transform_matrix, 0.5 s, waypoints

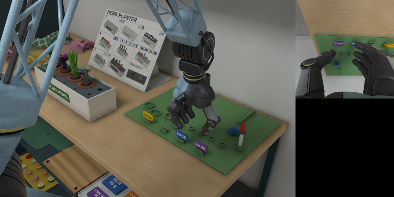R 578 -278 116, 19 -6 -98, 46 89 3, 55, tips 0 -40 176, 30 38 178, 0 38 178, -30 38 178. Base. Camera -190 -374 662, 81 27 -51, 31 -95 0
matrix: -0.870 0.456 0.187 0.578 0.454 0.889 -0.059 -0.278 -0.194 0.033 -0.981 0.116; gripper: 0.055; thumb: 0.000 -0.040 0.176; index: 0.030 0.038 0.178; middle: 0.000 0.038 0.178; ring: -0.030 0.038 0.178
base: 0.000 0.000 0.000

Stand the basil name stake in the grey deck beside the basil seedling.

matrix: -0.869 0.458 0.188 0.574 0.454 0.889 -0.067 -0.306 -0.198 0.027 -0.980 0.076; index: 0.030 0.037 0.178; ring: -0.030 0.037 0.178
